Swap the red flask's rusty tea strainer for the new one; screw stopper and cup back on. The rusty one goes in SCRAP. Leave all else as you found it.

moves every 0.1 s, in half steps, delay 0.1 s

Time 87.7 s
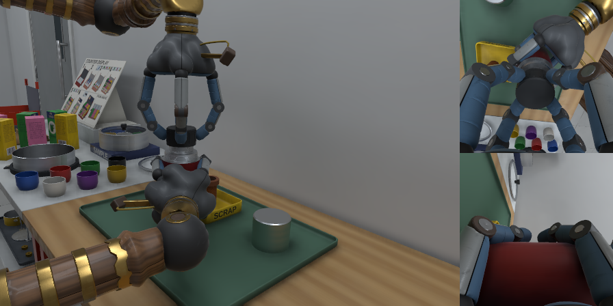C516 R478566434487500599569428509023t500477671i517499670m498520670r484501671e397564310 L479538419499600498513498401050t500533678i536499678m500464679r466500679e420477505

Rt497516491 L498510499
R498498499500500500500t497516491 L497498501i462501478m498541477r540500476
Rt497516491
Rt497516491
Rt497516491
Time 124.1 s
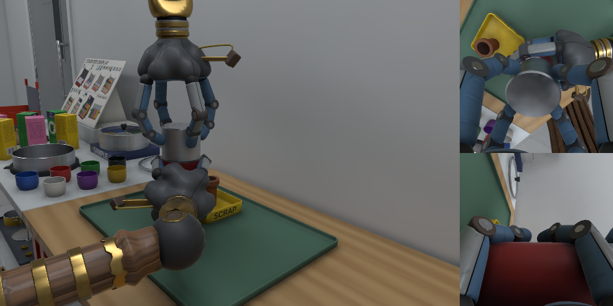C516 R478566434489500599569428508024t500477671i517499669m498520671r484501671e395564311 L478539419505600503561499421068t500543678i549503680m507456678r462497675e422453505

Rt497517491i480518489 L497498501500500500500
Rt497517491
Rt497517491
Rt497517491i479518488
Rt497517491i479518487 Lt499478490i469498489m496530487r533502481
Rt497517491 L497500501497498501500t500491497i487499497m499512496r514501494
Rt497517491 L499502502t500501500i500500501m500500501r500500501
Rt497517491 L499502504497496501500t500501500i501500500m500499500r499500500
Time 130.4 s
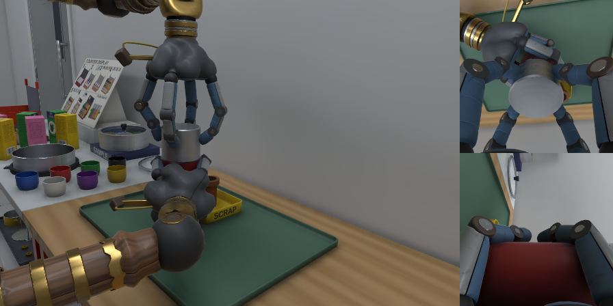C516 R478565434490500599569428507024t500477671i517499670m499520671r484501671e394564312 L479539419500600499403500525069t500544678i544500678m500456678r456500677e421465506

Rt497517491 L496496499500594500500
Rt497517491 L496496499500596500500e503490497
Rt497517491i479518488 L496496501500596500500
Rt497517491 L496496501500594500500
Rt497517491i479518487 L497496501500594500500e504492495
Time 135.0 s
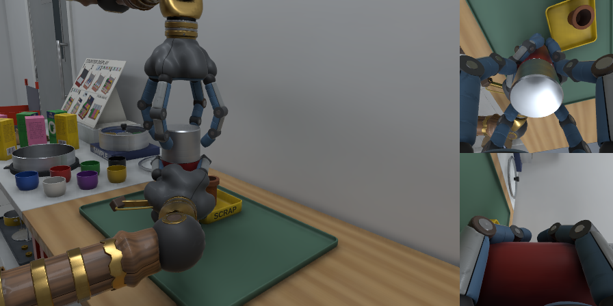C516 R478566434489500599569428507024t500477671i517499670m499520671r484501671e394564312 L479540419500600500534501594085t500553679i553500679m500448678r447500679e421462506

Rt497517491
Rt497517491i479518488 Lt500499500i499500500m500501500r501500500
Rt497517491i479518487m519484492 L497496501498504499500t500493500i493500500m500506500r507500500
Rt497517491 L497496501497508501500t500489500i488500500m500511500r512500500
Rt497517491 L497496501497510501500t500489500i489500500m500511500r511500500
Rt497517491 L497498501500512500500t500495499i492500498m500508498r508500498
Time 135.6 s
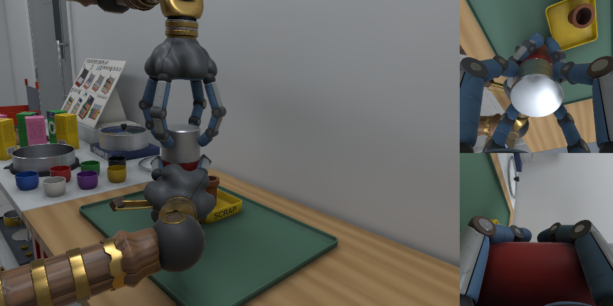C516 R478566433489500599569428507024t500477671i517499670m499520670r484501671e394564312 L479539419499600499538502593072t500545679i546500679m500454679r454500679e421462506

Rt497517491i480518489 L497500501501534498500t500487494i480500491m500520491r521500491
Rt497517491 L498500499499560497500t500477489i466500483m500534483r535500483e500500500
Rt497517491 L497500501498572499500t500474488i464500482m500537482r538499481
Rt497517491i479518487 L497498501500572500500i463500482r538499481e500496500
Rt497517491 L496498499501572498500i464501482m501537482
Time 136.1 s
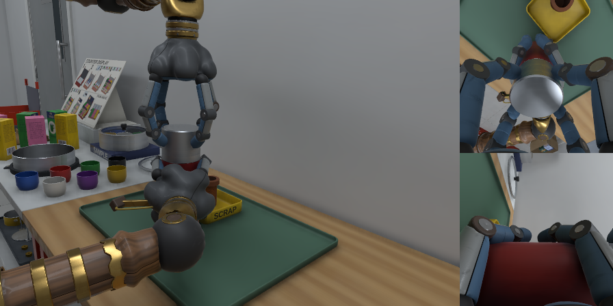C516 R478566434489500599569428507024t500477671i517499670m499520671r484501671e394564312 L479540419499600498575502566068t500543678i543500678m500456678r456500678e421462506

Rt497517491 L496498499499570497500
Rt497517491i480518488 L496496499498558499500e500500500
Rt497517491 L497496501500542500500
Rt497517491 L497498501500534500500
Rt497517491 L496498501498530499500
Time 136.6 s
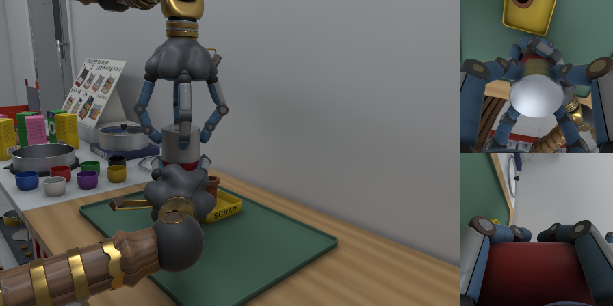C516 R478566434490500600569428507024t500477671i517499670m499520671r484501671e394564312 L479540419499600499598501518068t500543678i543500678m499456678r456501678e421461506

Rt497517491m519483490 L496496499498524499500
Rt497517491i480518489 L496496499500518500500
Rt497517491 L496498499500514500500
Rt497517491m518484492 L496498499500512500500e500496500
Rt497517491i479518487 L496496501500512500500t500475488i464503482m503537482r538497480
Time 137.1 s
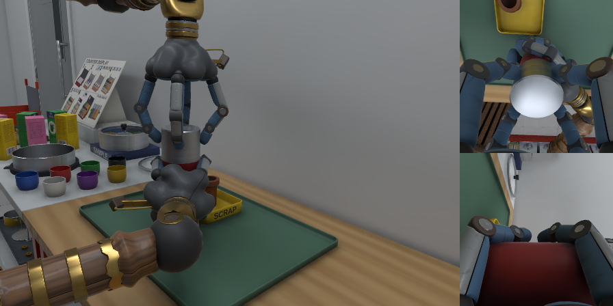C516 R478565434491499600569428506023t500477671i517499670m499519670r484501671e393564313 L479540419499600499600501500068t500544678i543499678m499456678r456501678e421462506

Rt497517491 L497496501500512500500
R496498499500500500500t497517491 L497498501500496500500
Rt497517491i480518488
R496498499t497517491m519483491
Rt497517491 L497498501
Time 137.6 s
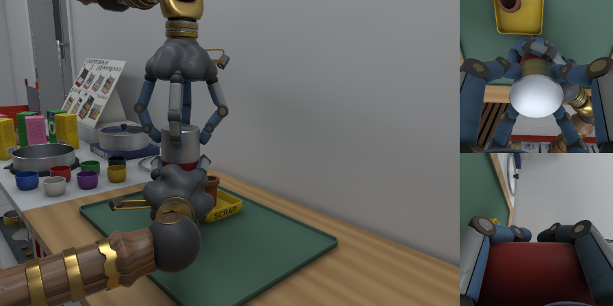C516 R478565434492499600569428505024t500477671i517499669m498520670r484501671e392564313 L479540419499600499600501500068t500543678i543501678m501456678r456499678e421461506

Rt497517491
Rt498509496i489510495m505490496r509490496 Lt500486495i479501492m500522492r522500492
Rt500501500i499501500m501499500r501499500 Lt500499500i498500500m500502500r502500500
Rt500499500i501500500m501501500r499500500 Lt500501500i501500500m500499500r499500500
R496498499501500498500t500499499i501501500m503502500r500499499 L497498501500498500500t500501500i501500500m500499500r499499500
Rt500500499i501502500m503501500r500498499 L497498501t500501499i501500499m500499499r499499499
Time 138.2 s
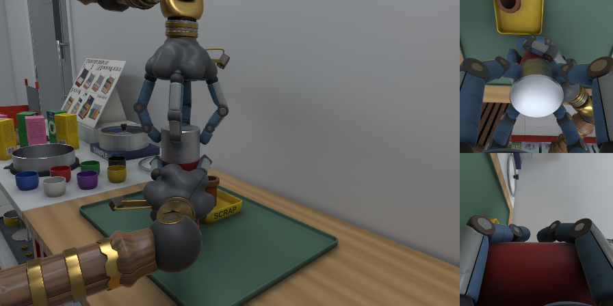C516 R478565433491499600569428506029t500474673i519496670m495522671r480503672e393564313 L479540419499600499600501500072t500545678i545500678m500454678r454500679e421461506

R497498497500500500500t500499499i502503500m503502500r499497499 L497494501t500502500i502500500m500498500r499500500
R497498495t500488503i516504504m504513504r484497503 L498482499t500509500i509500500m500492500r492500500
R497500495t500475506i530505507m505526507r470496506 L498462499t500515501i515500501m500485501r484501500
R496500492500500500500t500465506i542504507m505537507r458496506 L496446501t500518501i519500501m500482501r478501500
R497498491t500470503i536501504m504542503r466499503e506498495 L493436502499502497500t500516501i517500501m500483501e496466507
